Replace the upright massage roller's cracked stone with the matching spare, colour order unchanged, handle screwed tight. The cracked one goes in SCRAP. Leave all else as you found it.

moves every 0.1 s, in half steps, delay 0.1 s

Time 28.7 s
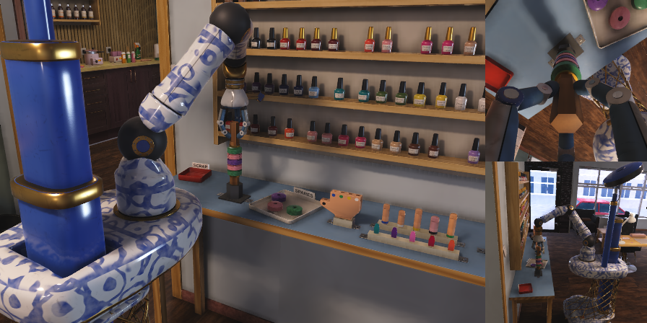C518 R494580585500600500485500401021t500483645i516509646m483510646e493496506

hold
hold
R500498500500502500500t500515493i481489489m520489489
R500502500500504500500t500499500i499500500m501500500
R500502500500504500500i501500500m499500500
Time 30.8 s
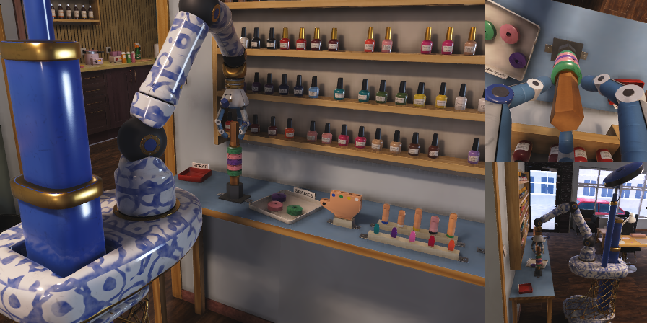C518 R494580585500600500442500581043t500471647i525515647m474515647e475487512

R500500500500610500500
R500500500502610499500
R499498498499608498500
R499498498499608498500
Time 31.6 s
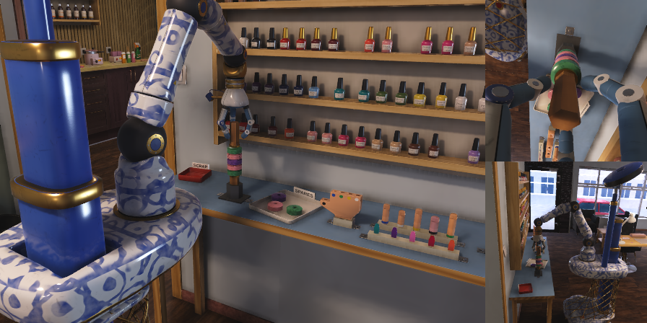C518 R494580585500600500584500555043t500471647i525515647m474515647e467485516

R500498500501610497500
R500500500501608497500e492498501
R500500500500610500500
R500500500500610500500
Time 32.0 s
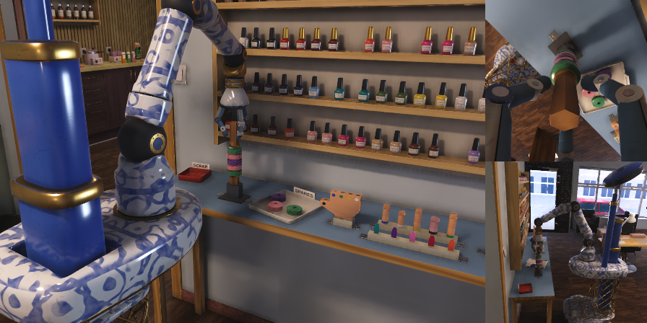C518 R494580585500600500597500477043t500471647i525515647m474515647e464484517

R500498500499608498500
R499498498499608498500
R500500500499610498500
R500500500499610498500
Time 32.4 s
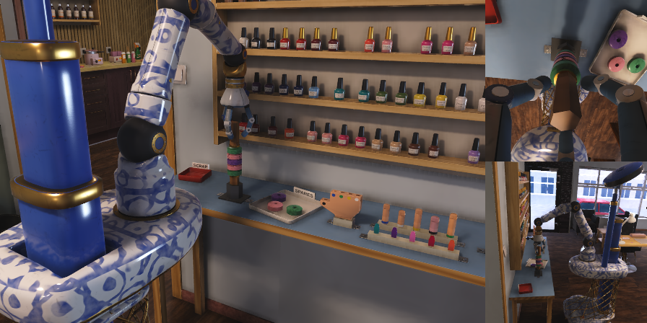C518 R494580585500600500542500409043t500471647i525515647m474515647e461484518

R500498500499602498500
R500498500502564499500
hold
R502500499500504500500
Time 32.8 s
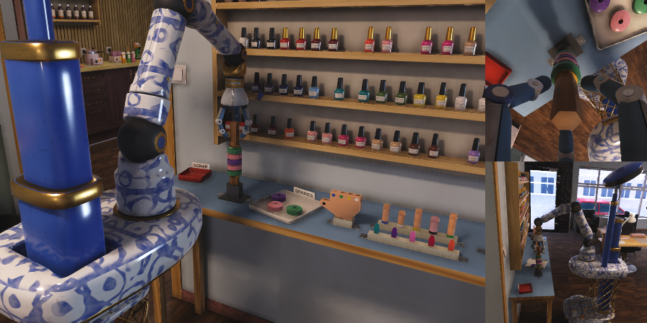C518 R494579585500600500486500401043t500471647i525515647m474515647e459484519

hold
R500500500
Rt500503500i497499500m503499500
Rt500508500i492496500m507496500
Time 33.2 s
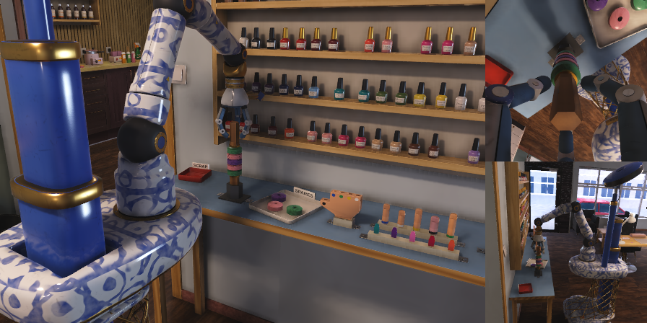C518 R494580585500600500484500401043t500471647i525514647m474515647e459484519

Rt500512500i489494500m510494500
Rt500512500i490494500m511494500
Rt500504498i494496497m506496497
Rt500511493i485491490m516490490
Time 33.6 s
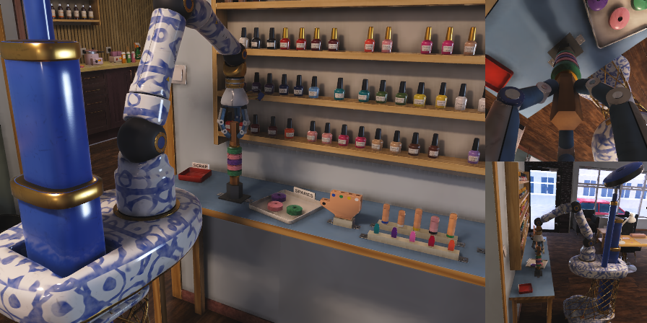C518 R494579585500600500484500401024t500481648i517510648m482511648e459484519

Rt500520488i475485482m526485482
Rt500523487i472484480m529484480
R500498500500492500500
R500498500500454500500m528484480
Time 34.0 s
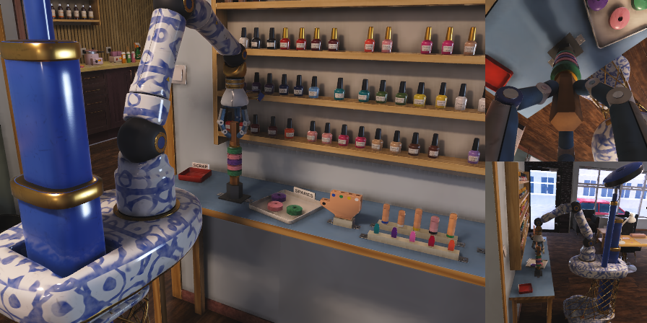C518 R494580585500600500485500401022t500482645i516509646m483510646e459484519

R500498500500412500500
R500500500500392500500t500523487i471483479m530483478
R500500500501388502500t500526484i469482475m533481474
R500500500501388502500t500527483i467481473m535481472
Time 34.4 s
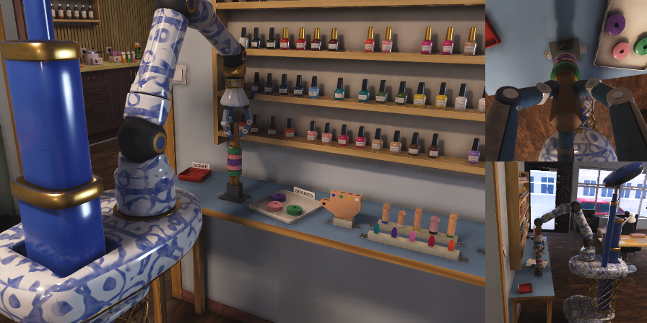C518 R494580585500600500546500411021t500482645i515509646m483509646e461484519

R502500499501388502500
R502500499500388500500e520502491
R502500499500386500500
R502500499501388502500
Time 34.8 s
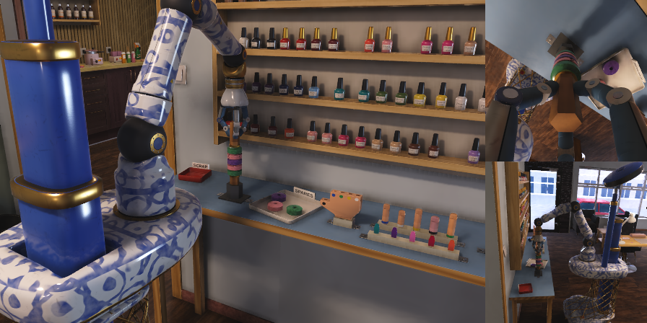C518 R494580585500600500596500474021t500482645i515509645m483509646e464484517

R502500499499388503500
R502500499498388501500
R502500499500388500500
R500500500501388502500
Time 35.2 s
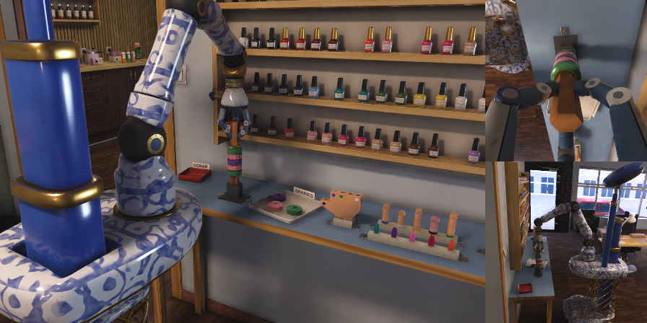C518 R494580585500600500579500562021t500482645i515509645m483510646e468485515

R500500500501388502500
R502500499500386500500
R502500499500388500500
R502500499498388501500e525506491
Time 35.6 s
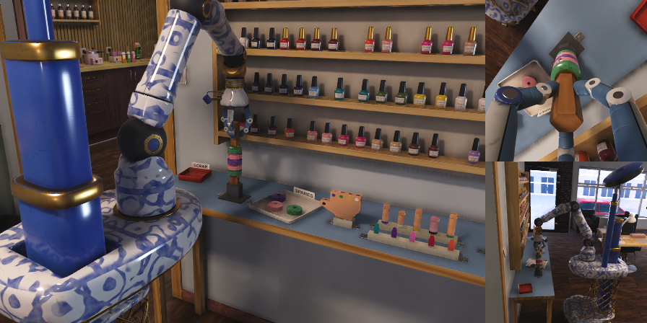C518 R494580585500600500507500600021t500482645i515509645m483510646e471485514

R500500500499388503500
R500500500501388502500
R500500500500388500500
R500500500500388500500
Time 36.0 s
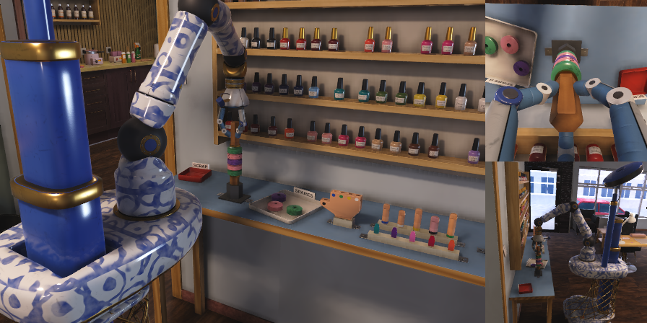C518 R494580585500600500440500580021t500482645i515509645m483510646e475486512

R501500502501388502500
R500500500501388502500
R500500500500388500500e530512489
R500500500500388500500
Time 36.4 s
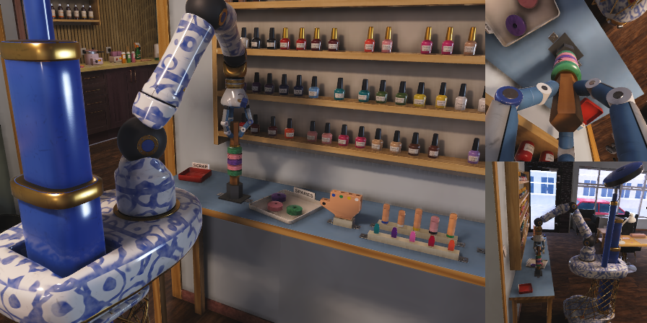C518 R494580585500600500400500509021t500482645i515509645m483510646e480488510

R500500500500396500500
R500494500500434500500
R500486500500476500500
R500478500t500524486i470481477m532481475
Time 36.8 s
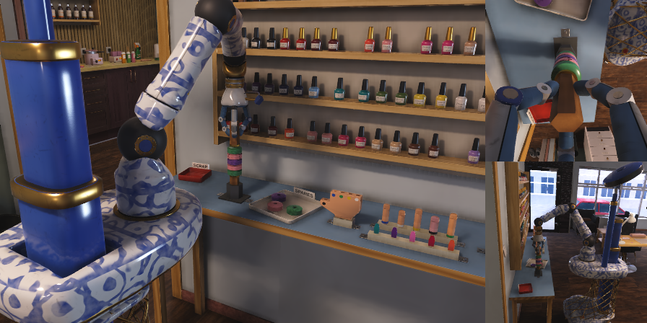C518 R494579585500600500413500451021t500482645i515509645m483510646e485490508

R500476500t500519490i476485484m526485482
R500484500i475485483m527484481
Rt500523487i472483479m530482477
Rt500526484i469481475m533481473
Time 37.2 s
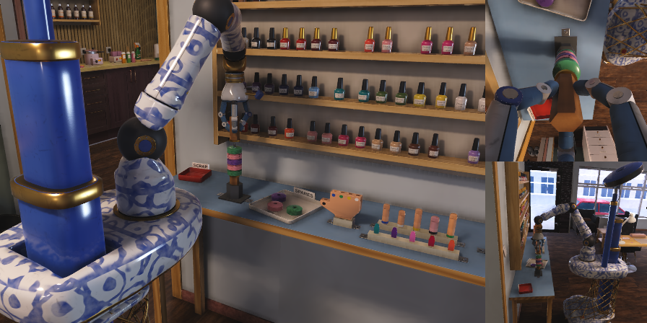C518 R494575585500600500413500451021t500482645i515509645m483509646e484490508

Rt500527483i467481473m535480471
R498498501
R489488505500502500500m534480472
R474484510500504500500
R445504520500508500500
R422530531500512500500
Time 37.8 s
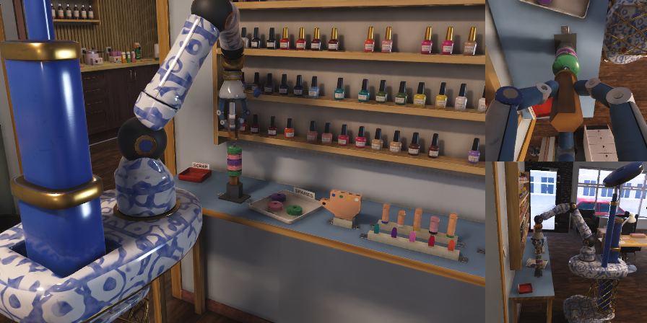C518 R491573586500600500412500452021t500482645i515509645m483510646e483489508

R413550536500514500500
R413558536500514500500
R414562534500514500500
R416564533502514499500
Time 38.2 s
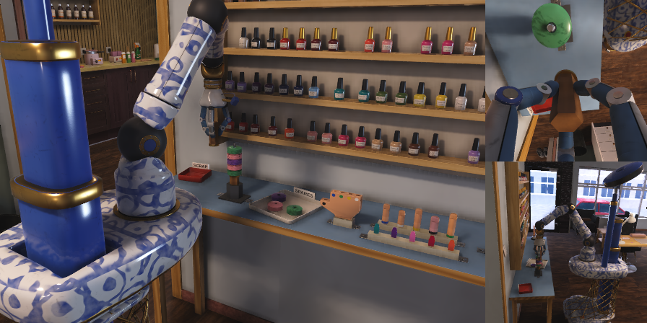C518 R474583593500600499408500461021t500482645i515509645m483509646e480491518

R418566532502514499500
R418566532501514502500
R420568531501514502500
R422570531502514499500
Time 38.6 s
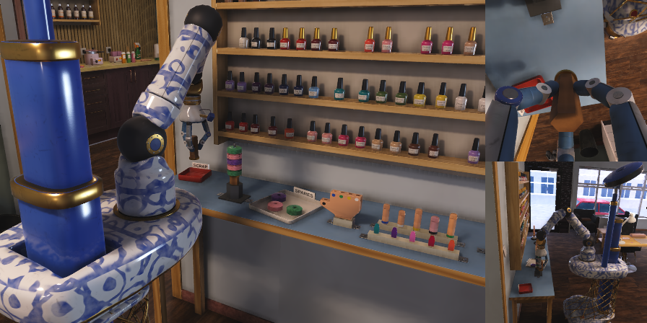C518 R456597600500600499404500471021t500482645i515509645m483509646e476497531

R425572529502514499500
R433572528502512499500
R455560518502508499500
R477544508503504501500
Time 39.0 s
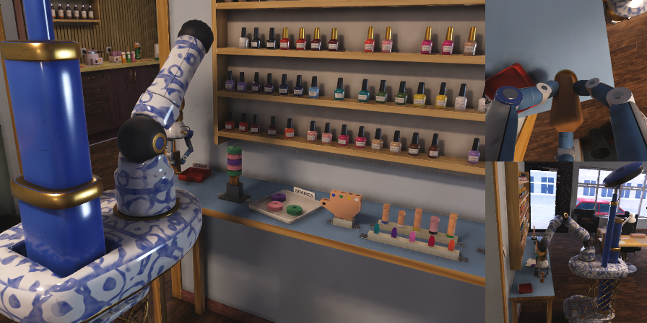C518 R439615607500600499402500481021t500482645i515509645m483509646e467508547

R494522501501502502500
hold
hold
hold
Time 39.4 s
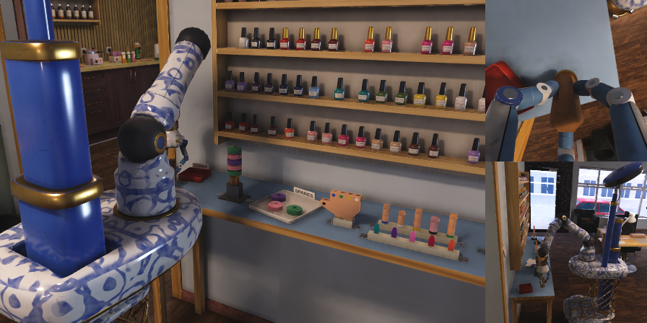C518 R437619607500600500402500483021t500482645i515509645m483509646e467509548

hold
R500508500
R502520499
R503528501
R500530500e506518513
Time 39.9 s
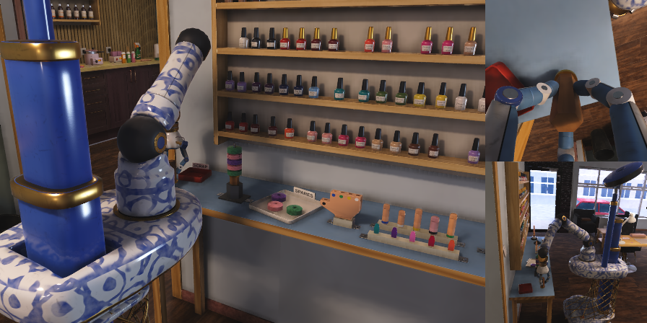C518 R437621607500600500402500483021t500482645i515509645m483509646e467510549

R500524500e504516509
R500514500e501508506
R500506500e499504503
hold
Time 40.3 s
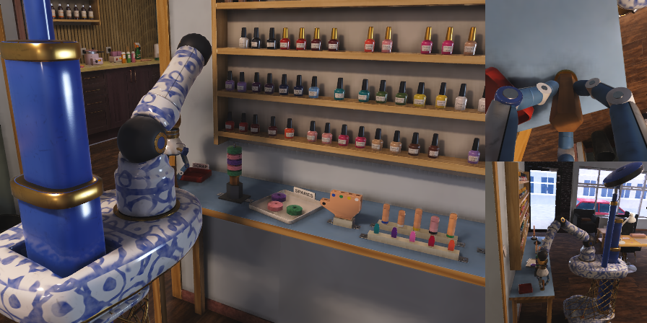C518 R437626607500600500402500483021t500482645i515509645m483509645e468513551

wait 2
Rt500521489i474484482m528484481
R500498500t500507497i490494495m510494495
Rt500499500i500501500m500500501
Rt500499500i501501500m499500500
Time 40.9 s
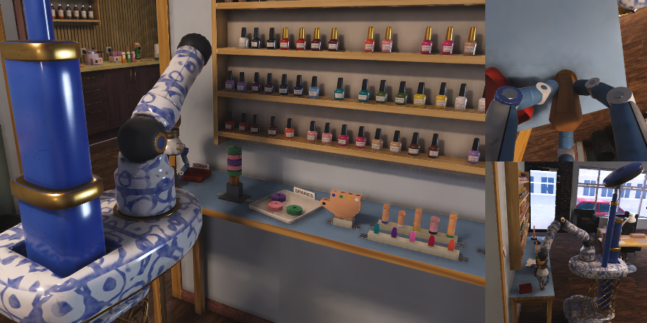C518 R437626608500600500402500483023t500481646i516509646m483510646e468513551

Rt500499500i501501500m499501500
R499498498t500499499i501501499m499501499
R499484498t500495500i505503500m496503500
R500464500t500486500i511507500m489507500
R507438501t500483501i515509501m485508500
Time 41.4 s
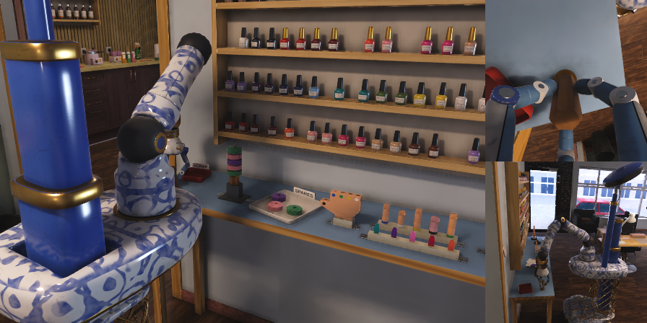C518 R437625607500600500402500483029t500478645i519511646m480511646e468512550

R518418501t500486501i513507501m488507501
R539416500m493504500
R565426497
R581436495
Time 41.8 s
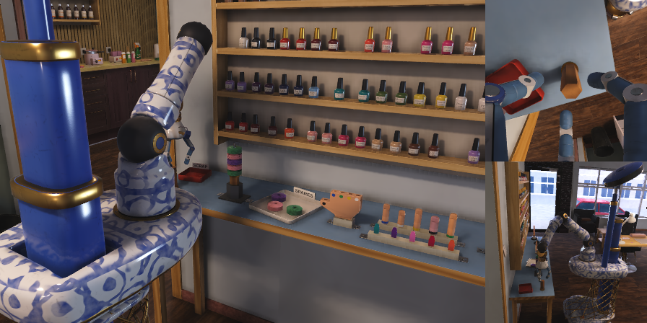C518 R441609607500600500402500483063t500460647i534519647m466520647e469505543

R583438489
R584440482
R583442476
R584444471
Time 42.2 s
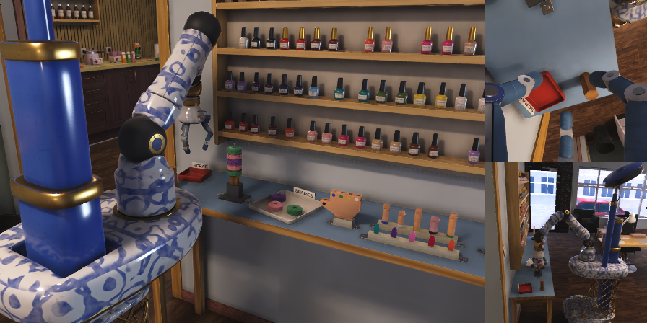C518 R461594605500600500402500482065t500460647i535520647m465520646e477497530

R582446468e525478447
R581452460
R582458453
R580470444
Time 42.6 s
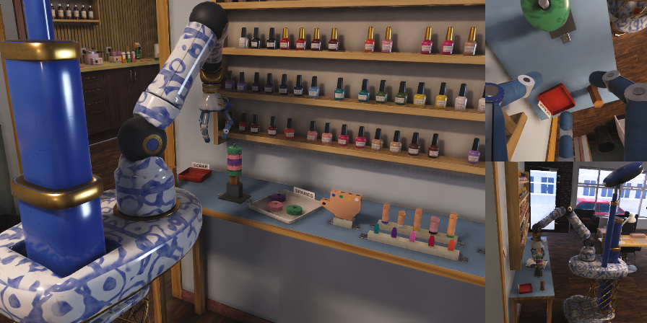C518 R476585598500600500402500482065t500460647i535520647m465520646e480494522

R575488442
R556524453
R534554467500502500500
R515556485
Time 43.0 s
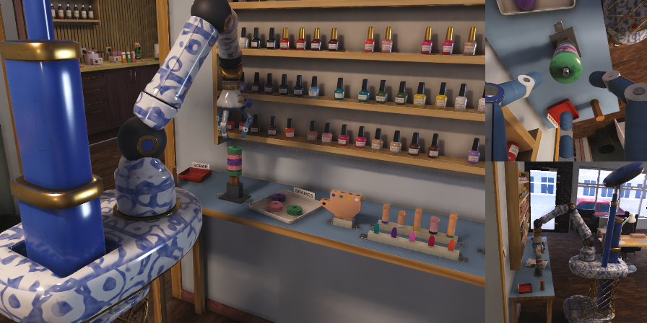C518 R492583587500600500402500482065t500460647i535520647m465520646e483490512

R504538494
R499520498
hold
hold
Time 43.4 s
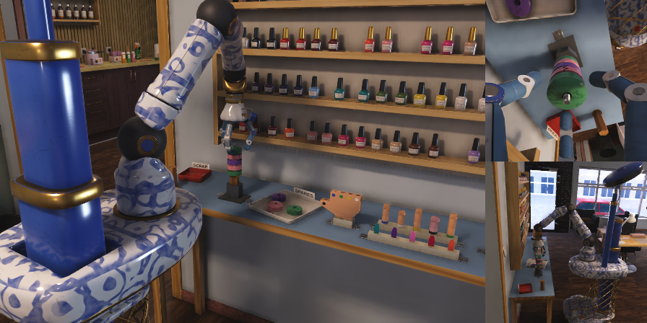C518 R494592585500600500401500483065t500460647i535520647m465520646e486492513

hold
Rt500506500i495497500m504497500
Rt500511500i490494500m509495500
Rt500512500i489494500m510494500
Rt500511500i490495500m510494500
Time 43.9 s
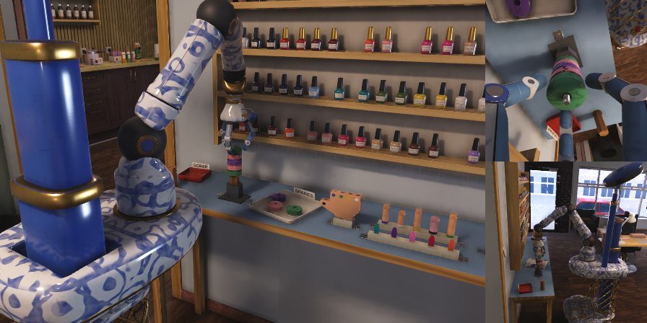C518 R494592585500600500401500483051t500467647i529516647m470517646e485492513

Rt500500499i500500499m501500501
Rt500506497i492495496m507496497
Rt500512495i484490492m515491493
Rt500518494i478487490m521488490
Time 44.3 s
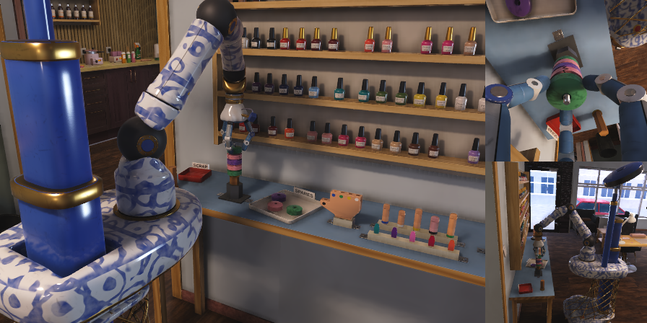C518 R494592585500600500401500483045t500470646i526515646m473515647e485492513

R500490500t500517494m520489491
R500472500
R496448502i480487491
R493424503
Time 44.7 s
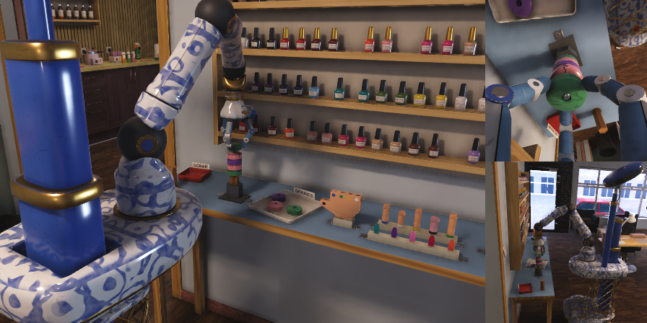C518 R494586585500600500401500483043t500471646i525515646m474515646e484490511

R473440508
R441492515
R426544520
R428572519
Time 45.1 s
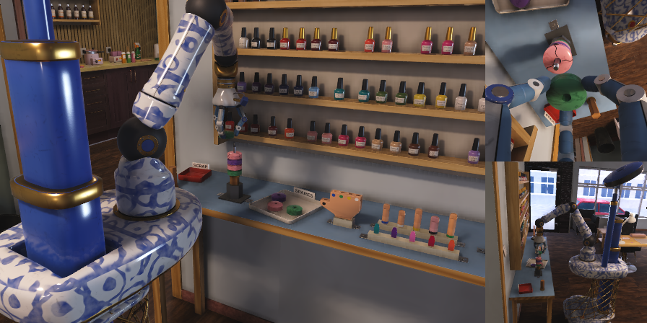C518 R485581588500600500401501483043t500471646i525515646m474515646e480488511

R435582516
R437586515
R441588515
R447592513
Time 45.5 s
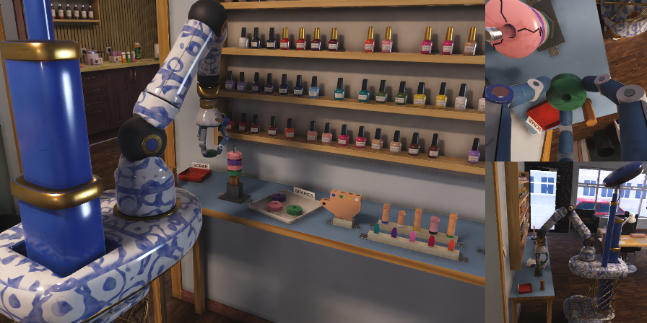C518 R470602591500600500401500483043t500471646i525515646m474515646e480494524

R452594510
R458594510
R472582506e502544549
R486560502
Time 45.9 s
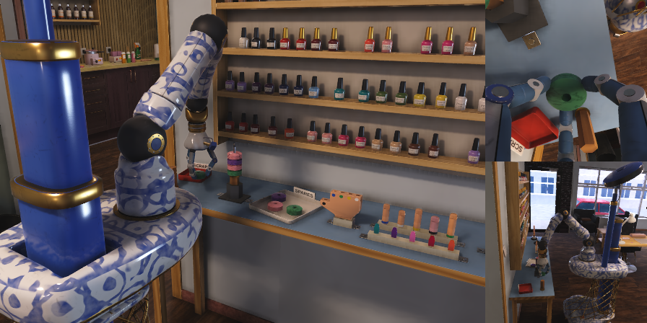C518 R461620593500600500401500483043t500471646i525515646m474515646e479501534

R496534500
R500514500
hold
Ri481487491m521490491
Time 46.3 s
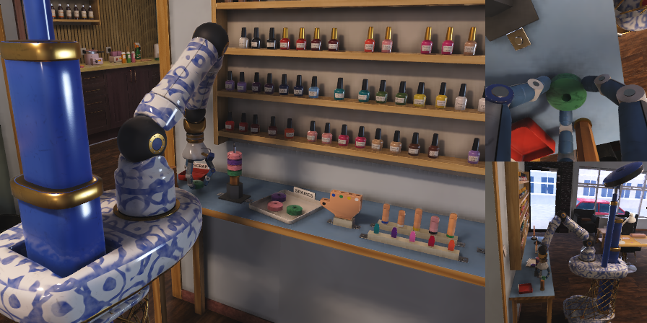C518 R460626594500600500401500483043t500471646i525515646m474515646e480506539

hold
hold
R500514500
R501528502
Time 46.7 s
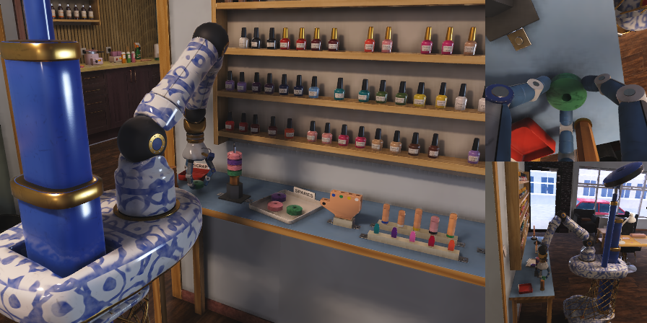C518 R460626594500600500401500483043t500471646i526515646m474515646e480506539

R501530502
R500522500499498498500
R499512498
R500502500500500500500
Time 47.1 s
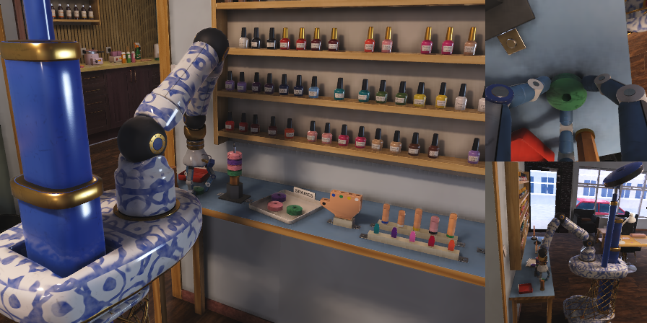C518 R460633594500600500402500483043t500471646i526515646m474515646e480510542

hold
hold
R500498500t500512495i485490494m515491493
R500496500t500504499i495497499m505497499
Rt500499500i501500500m499500500
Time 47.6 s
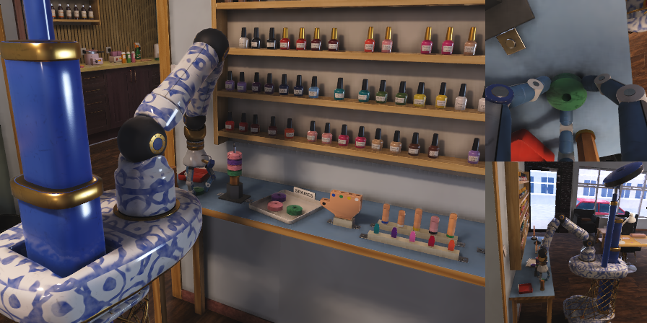C518 R460632594500600500401500483043t500471646i526515646m474515646e480510542

R500494500t500499500i501501500m499501500
R502482499t500499500i501501500m499501500
R505466502t500498500i501501500m499501500
R521444508500496500500t500494500i504502500m496503500
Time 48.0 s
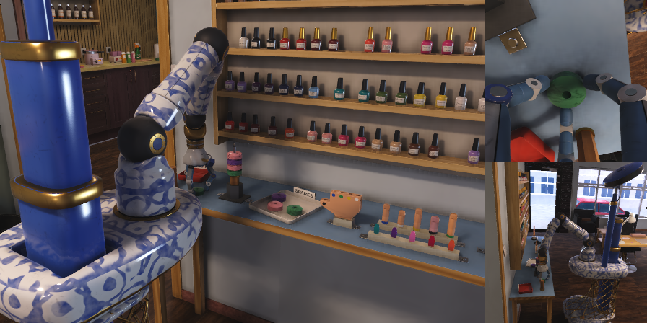C518 R460631594500600500401500483047t500469646i528516647m472516646e480509541

R539424513500492500500t500491500i507504500m493504500
R551416510500492500500
R556414508500492500500
R558414503498492501500
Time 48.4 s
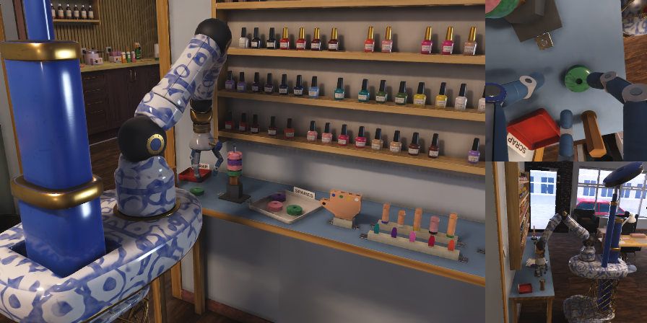C518 R468616596500600500402501479061t500461647i533519647m467520647e482503533

R559414495498492501500i501501500
R560416487498492501500
R560420478500492500500
R561428466500492500500
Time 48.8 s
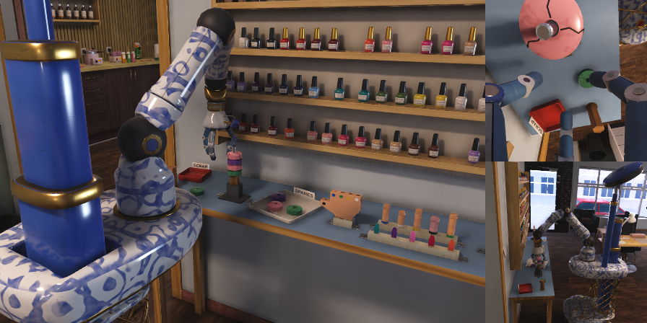C518 R480598595500600500404500473065t500460647i535520647m465520647e485497523

R561446455500492500500
R547494459498492501500
R527540468498494501500
R512554484
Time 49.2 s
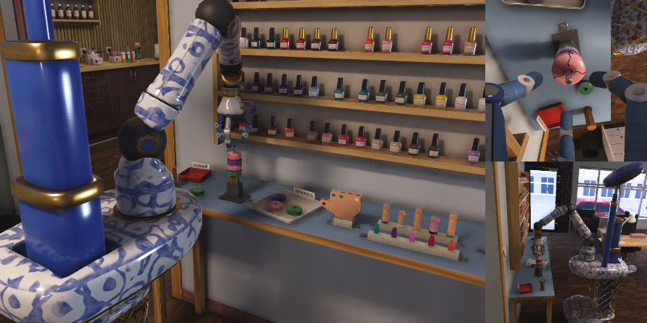C518 R492588587500600500406500467065t500460647i535520647m465520647e485492513

R504540494
R500520500
hold
hold
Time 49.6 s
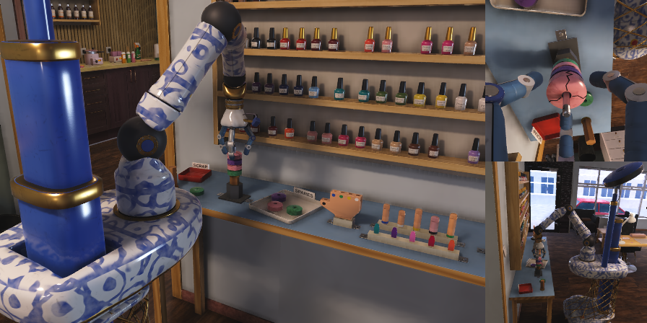C518 R494596585500600500406500466065t500460647i535520647m465520647e488495514

hold
R499498498t500505500i495497500m505497500
R501498497t500511500i490494500m510494500
Rt500512500i489494500m510494500
Rt500509500
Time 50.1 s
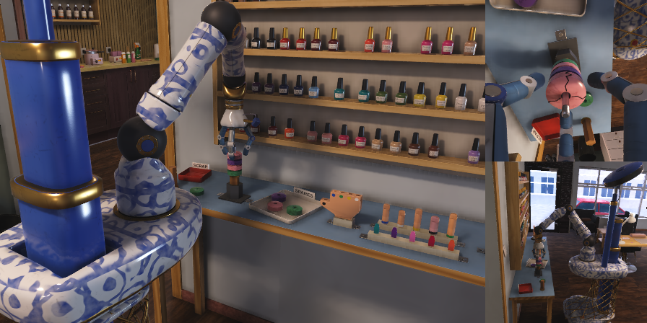C518 R494596585500600500406500466055t500465647i531518647m469518647e488494514

Rt500504499i494496498m506496498
Rt500510496i487492494m514492494
Rt500516493i480488490m521488490
hold
